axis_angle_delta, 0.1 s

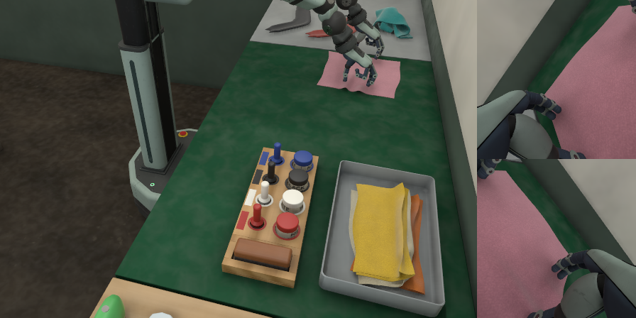R 690 -122 25, 0 0 -100, 100 -6 0, 60, tips 12 3 105, 20 76 106, 5 75 105, -8 34 55. L 710 67 25, 0 1 -100, -100 5 0, 59, tips 13 -4 105, 20 -75 105, 6 -76 105, -8 -34 56. Base. Camera 626 -1302 681, -20 72 -66, 97 26 -1

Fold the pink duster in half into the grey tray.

right position: 0.0 0.0 -0.1; gripper: 6.0; thumb: 0.0 0.0 0.0; index: 0.0 0.0 0.0; middle: 0.0 0.0 0.0; ring: 0.0 0.0 0.0
left position: 0.0 0.0 -0.1; gripper: 5.9; thumb: 0.0 0.0 0.0; index: 0.0 0.0 0.0; middle: 0.0 0.0 0.0; ring: 0.0 0.0 0.0
base: 0.0 0.0 0.0
